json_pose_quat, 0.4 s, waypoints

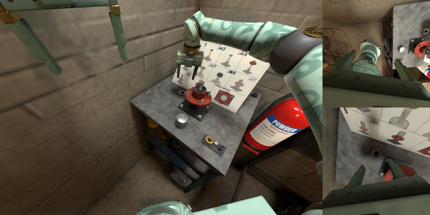R 647 -225 133, 9 -3 -100, -38 -92 -1, 66. L 407 82 343, 2 -1 -100, 30 -95 1, 110. Base. Camera 179 -14 431, 67 -12 -73, -17 -98 0
{"right": {"position": [0.647, -0.225, 0.133], "rotation": [0.004, 0.980, -0.194, 0.047], "gripper": 0.066}, "left": {"position": [0.407, 0.082, 0.343], "rotation": [0.005, 0.988, 0.153, 0.007], "gripper": 0.110}, "base": [0.000, 0.000, 0.000]}

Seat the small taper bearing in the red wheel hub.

{"right": {"position": [0.658, -0.230, 0.024], "rotation": [-0.005, 0.991, -0.134, -0.001]}, "left": {"position": [0.406, 0.082, 0.344]}, "base": [0.000, 0.000, 0.001]}
